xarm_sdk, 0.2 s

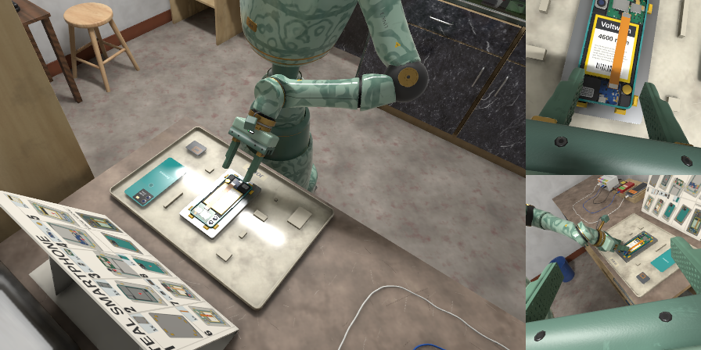R 405 -69 436, 4 95 -30, 99 -7 -10, 110. L 388 377 69, 58 24 -78, 38 -92 0, 58. Camera 662 890 748, -36 -53 -77, -86 50 6
right.set_servo_cartesian([404.9, -69.1, 436.1, -160.7, -71.7, 67.6])
right.set_gripper_position(850)
left.set_servo_cartesian([388.4, 377.0, 69.3, -179.8, -39.1, 22.4])
left.set_gripper_position(444)

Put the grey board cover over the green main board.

right.set_servo_cartesian([405.1, -69.5, 435.9, -160.6, -71.7, 67.6])
left.set_servo_cartesian([400.1, 331.3, 73.2, -179.6, -36.6, 21.7])
